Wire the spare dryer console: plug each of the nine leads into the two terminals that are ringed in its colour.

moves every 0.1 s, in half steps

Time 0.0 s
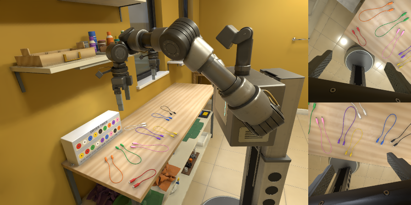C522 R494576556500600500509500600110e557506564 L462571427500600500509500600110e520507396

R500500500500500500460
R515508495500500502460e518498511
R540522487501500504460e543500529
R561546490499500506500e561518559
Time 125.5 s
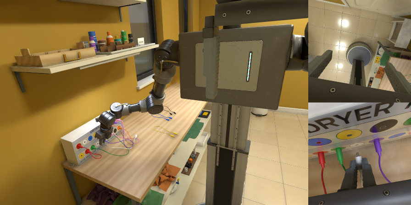C522 R400663490461590521547500588011e491604501 L531521296500600500414500552110e585458333

R493516505
hold
hold
hold
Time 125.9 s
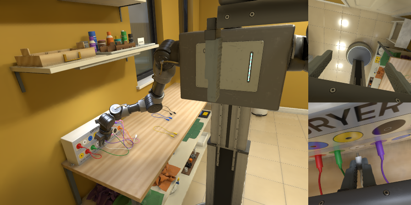C522 R399665491461590521548500588011e490603502 L531522295500600500414500551110e584458333

hold
hold
R496500503
R491502506500500498500
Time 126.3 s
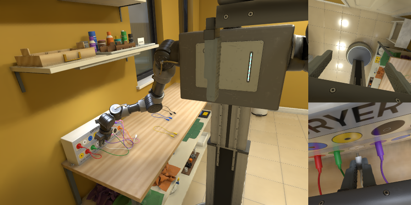C522 R399666491461590521548500588011e490603502 L531522295500600500414500552110e584458333

R487502508
R487502508
R487500506
R489498506
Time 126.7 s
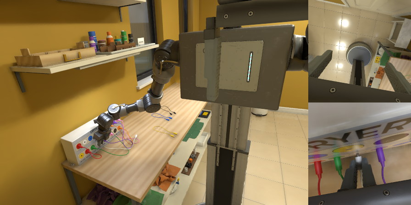C522 R396666493462590521548500588011e487602502 L531521295500600500414500552110e584458333

R487498506
R483498509
R482498511
R480498512
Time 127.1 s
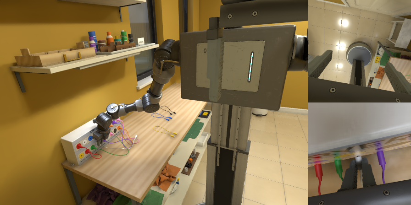C522 R395666493463590520547500588011e485602501 L532522295500600500414500551110e585458333

R483498509
hold
R489500506
R492500503
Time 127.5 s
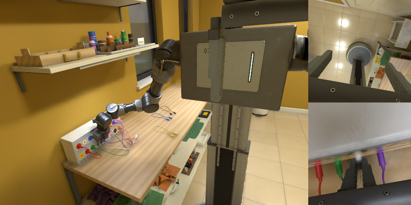C522 R395666493463591520547500588011e485602501 L532522295500600500414500551110e585458333

R498500500
R502500498
R504500497
hold
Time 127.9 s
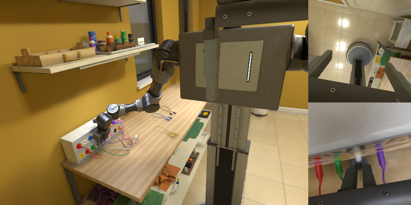C522 R395666493462590521548500588011e486602502 L531521296500600500414500552110e584458333

hold
R504500499500500500516
hold
hold
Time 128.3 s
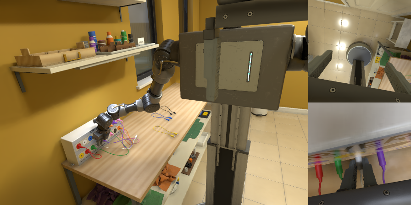C522 R395666493461590521548500588021e486602502 L531522295500600500414500552110e584458333

hold
hold
hold
R502494498
R511470492e507506495
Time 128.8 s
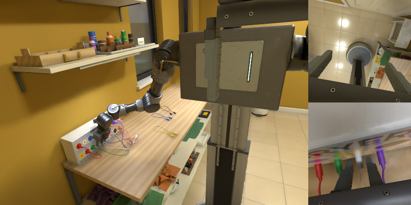C522 R395665493461590521548500588027e487602502 L531522295500600500414500552110e585458333

R524442486e519518481
R537412480503500504500
R547394476504502510500
R559394490509510515500e540572341
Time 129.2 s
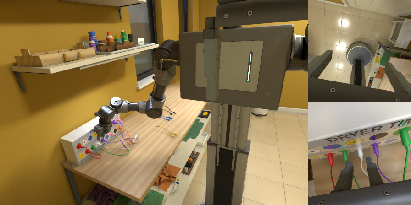C522 R402649489458588522548501588027e492610490 L531521296500600500414500552110e584458333

R575412512511520514500e553558343
R591456548504538501500e548536374
R598502579494554489500e530516412
R603532596485560482500e510508441
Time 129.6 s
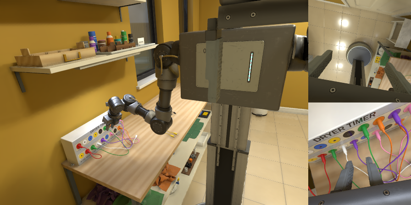C522 R419639497463587533567501574027e500619463 L532522295500600500414500552110e584458333

R602542598481562481500
R597542595477564484500
R596540589477568486500
R586536577478574491500
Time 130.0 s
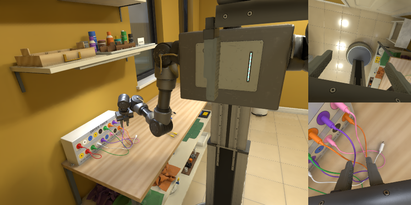C522 R440648517488595529593501537027e499619458 L531521295500600500414500552110e585458333

R574536565481576495500e497498533
R553554548487564496500
R531576529491544497500
R514578514496524499500
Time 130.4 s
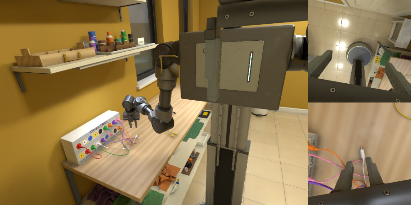C522 R451659527502598521600500493027e503618467 L531522295500600500414500552110e584458333

R505560503
R502532500
R502512498
hold
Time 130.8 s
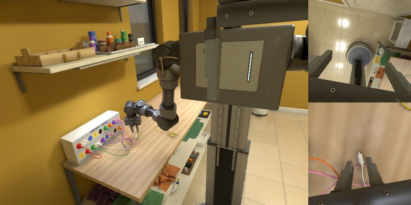C522 R452667527503598520599500489027e509618472 L531521295500600500414500552110e584458333

hold
hold
R500516500
R500532500500498502500
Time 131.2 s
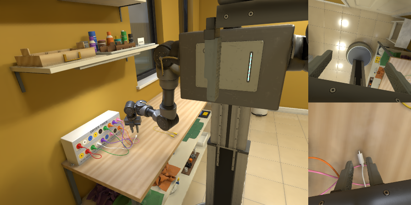C522 R451668527502598520599500489027e510618473 L531522295500600500414500552110e584458333

R500542500500496502500
R500542500500496500500
R500536500500496500500
R500526500
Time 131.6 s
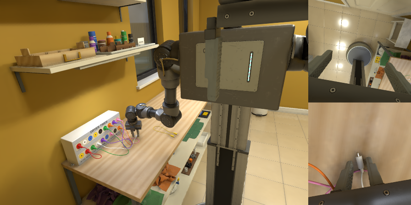C522 R451677527502598521600500492027e515616479 L531521295500600500414500552110e584458333

R500514500
hold
hold
hold
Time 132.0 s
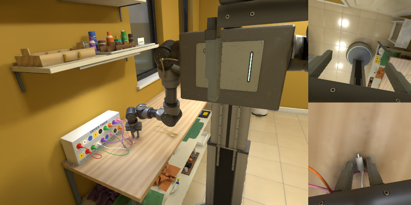C522 R451678527501598521600500492027e515616480 L532522295500600500414500552110e584458333

hold
R502502500500500500473
hold
hold
hold
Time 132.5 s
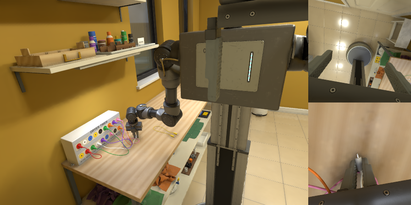C522 R452678527501598521600500492012e516616480 L532522295500600500414500552110e584458333

hold
hold
R496484501
R496454499
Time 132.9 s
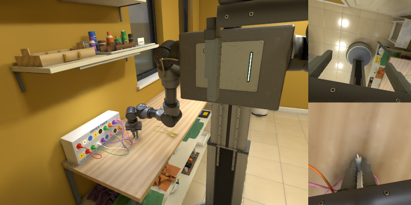C522 R451676527501598521600500492011e515616479 L531521295500600500414500552110e585458333

R493418497500496500500
R490390491500492500500e418512425
R478388475502476498500e403504419
R459410452502454498500
